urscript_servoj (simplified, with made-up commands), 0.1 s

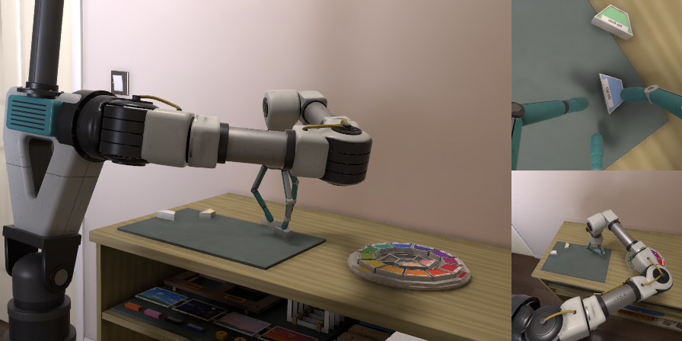R joints 88 56 -74 104 -97 89 -69, 564 -204 59, 17 8 -98, 43 -90 1, 49, tips 0 -17 199, 33 19 200, -32 19 200. Torso joints 257. Base. Camera -776 -1072 494, 80 56 -19, 58 -81 4
servoj([1.5440, 0.9739, -1.2997, 1.8157, -1.6971, 1.5611, -1.2007])
rq_move(183)
set_thumb([0.000, -0.017, 0.199])
set_index([0.033, 0.019, 0.200])
set_middle([-0.032, 0.019, 0.200])
set_torso([0.257])
set_base([0.000, 0.000, 0.0000])

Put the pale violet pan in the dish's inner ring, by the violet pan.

servoj([1.5681, 0.7944, -1.3263, 1.8531, -1.7316, 1.6012, -1.3005])
rq_move(184)
set_thumb([0.000, -0.018, 0.199])
